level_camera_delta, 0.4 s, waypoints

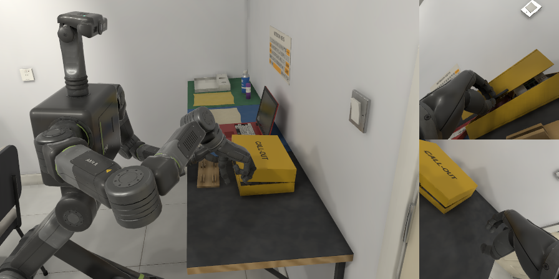R 48 541 907, 0 100 0, 97 0 23, 35, tips 15 22 124, 24 72 125, 6 72 125, -10 40 66, -21 39 60. L 46 637 1230, 90 44 5, -44 90 -2, 0, tips 15 -36 124, 23 -51 125, 5 -51 124, -10 -43 56, -22 -42 51. Base. Camera 713, -2 41 91, 100 5 0

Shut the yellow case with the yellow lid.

R500500500t500500500i500500500m500500500l500500500 L497514500500500498499t501495499i499504499m500503499r500501502l501501502 B500500500
